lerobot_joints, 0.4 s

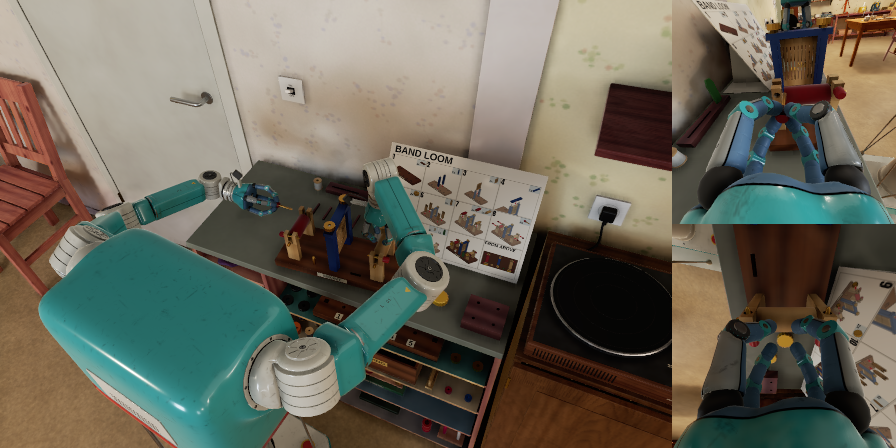R joints 72 27 -51 68 69 -99 83, 555 -127 155, 1 1 -100, 83 -56 0, 26, tips 0 -20 123, 20 0 123, 0 20 123, -20 0 123. L joints 36 47 -38 68 -32 62 -148, 534 214 136, 19 -98 -10, -74 -21 64, 8, tips 0 9 121, 12 0 121, 0 -12 121, -10 0 121. Torso joints 448. Base. Camera -213 -561 1125, 56 42 -72, 53 -84 -8
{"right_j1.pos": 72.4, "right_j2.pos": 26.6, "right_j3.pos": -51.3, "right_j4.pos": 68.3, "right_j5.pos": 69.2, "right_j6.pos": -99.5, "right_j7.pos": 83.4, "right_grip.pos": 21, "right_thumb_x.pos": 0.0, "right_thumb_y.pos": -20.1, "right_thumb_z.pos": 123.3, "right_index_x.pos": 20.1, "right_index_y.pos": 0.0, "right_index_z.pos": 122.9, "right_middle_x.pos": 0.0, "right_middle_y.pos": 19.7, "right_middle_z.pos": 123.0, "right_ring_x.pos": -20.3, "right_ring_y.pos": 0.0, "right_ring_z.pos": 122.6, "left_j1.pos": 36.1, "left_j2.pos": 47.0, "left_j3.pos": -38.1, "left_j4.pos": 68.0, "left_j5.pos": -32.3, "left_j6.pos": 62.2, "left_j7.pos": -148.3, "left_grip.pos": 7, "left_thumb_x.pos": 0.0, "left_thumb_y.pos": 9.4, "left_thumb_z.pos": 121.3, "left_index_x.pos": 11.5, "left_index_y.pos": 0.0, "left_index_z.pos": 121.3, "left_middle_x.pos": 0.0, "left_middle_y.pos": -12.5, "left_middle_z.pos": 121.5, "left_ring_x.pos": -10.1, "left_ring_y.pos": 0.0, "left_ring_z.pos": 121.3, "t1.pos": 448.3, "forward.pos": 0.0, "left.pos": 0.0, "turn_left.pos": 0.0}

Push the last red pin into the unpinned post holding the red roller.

{"right_j1.pos": 72.7, "right_j2.pos": 26.2, "right_j3.pos": -51.7, "right_j4.pos": 67.8, "right_j5.pos": 68.9, "right_j6.pos": -99.6, "right_j7.pos": 83.1, "right_grip.pos": 21, "right_thumb_x.pos": 0.0, "right_thumb_y.pos": -19.9, "right_thumb_z.pos": 122.7, "right_index_x.pos": 20.4, "right_index_y.pos": 0.0, "right_index_z.pos": 123.0, "right_middle_x.pos": 0.0, "right_middle_y.pos": 20.0, "right_middle_z.pos": 123.1, "right_ring_x.pos": -20.6, "right_ring_y.pos": 0.0, "right_ring_z.pos": 122.8, "left_j1.pos": 35.4, "left_j2.pos": 41.8, "left_j3.pos": -36.6, "left_j4.pos": 59.1, "left_j5.pos": -28.2, "left_j6.pos": 68.1, "left_j7.pos": -150.3, "left_grip.pos": 0, "left_thumb_x.pos": 2.0, "left_thumb_y.pos": -18.6, "left_thumb_z.pos": 98.3, "left_index_x.pos": -30.5, "left_index_y.pos": -2.0, "left_index_z.pos": 71.3, "left_middle_x.pos": 2.0, "left_middle_y.pos": 29.5, "left_middle_z.pos": 68.4, "left_ring_x.pos": 27.9, "left_ring_y.pos": -3.0, "left_ring_z.pos": 83.3, "t1.pos": 448.4, "forward.pos": 0.1, "left.pos": 0.0, "turn_left.pos": 0.0}
